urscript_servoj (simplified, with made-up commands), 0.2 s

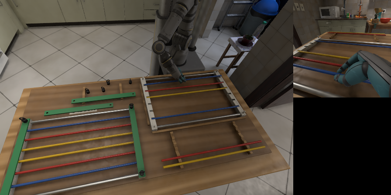R joints 45 -3 -4 134 62 67 -63, 354 -78 40, 4 71 -70, 99 -10 -4, 0, tips 13 30 104, 13 47 106, 6 34 60. Torso joints 357. Base. Camera 829 -414 612, -55 16 -82, 19 98 6
servoj([0.7939, -0.0605, -0.0691, 2.3356, 1.0843, 1.1640, -1.0916])
rq_move(255)
set_thumb([0.013, 0.030, 0.104])
set_index([0.013, 0.047, 0.106])
set_middle([0.006, 0.034, 0.060])
set_torso([0.357])
set_base([0.000, 0.000, 0.0000])

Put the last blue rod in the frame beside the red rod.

servoj([0.7955, -0.0431, -0.0732, 2.3368, 1.0898, 1.1593, -1.1130])
set_thumb([0.013, 0.031, 0.104])
set_index([0.014, 0.044, 0.105])
